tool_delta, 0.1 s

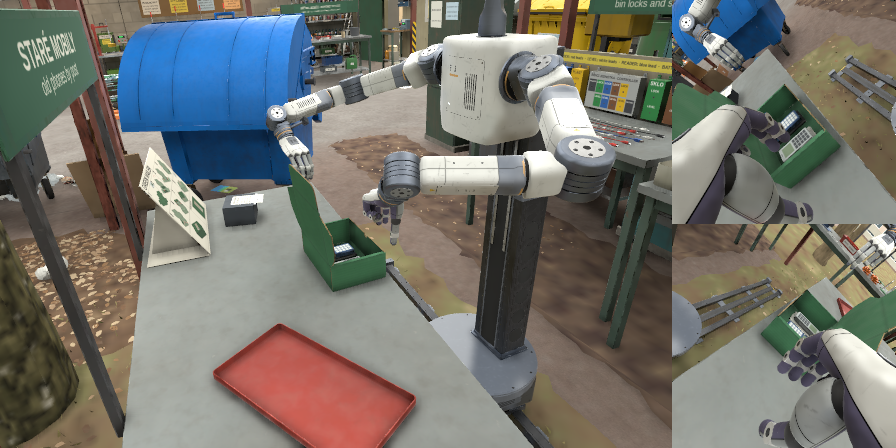R -144 532 1460, 8 99 -12, 57 -14 -81, 52, tips 15 13 124, 21 80 125, 4 80 126, -13 80 121, -28 83 109. L 91 478 918, -3 99 14, 21 14 -97, 67, tips 15 -6 126, 23 -90 127, 6 -86 126, -10 -38 74, -21 -37 63. Base. Camera 1499, -3 45 89, 100 6 0

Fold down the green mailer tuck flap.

R500500500500500500501t500500500i500500500m500500500r500500500l500499500 L500500500500500500529t500518497i498486498m498480499r495438549l493456547 B500500500
